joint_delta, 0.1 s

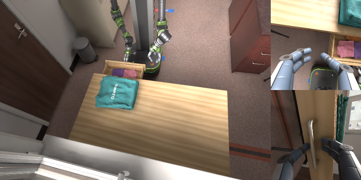R joints -34 -18 102 -22 -57 42, 488 -79 707, 96 -1 -27, 27 0 96, 29, tips 0 -24 146, 12 22 147, -12 22 147. L joints 11 18 114 48 -111 100, 579 234 922, 34 -1 -94, 3 -100 2, 24, tips 0 21 145, 12 -20 146, -12 -20 146. Torso joints 534. Base. Camera 1397 365 2022, -41 -19 -89, -20 97 -11

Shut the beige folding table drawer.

R528530478518500465507t500501500i500506502m500508502 L500501498500500500500t500500500i500500500m500500500 B500500500
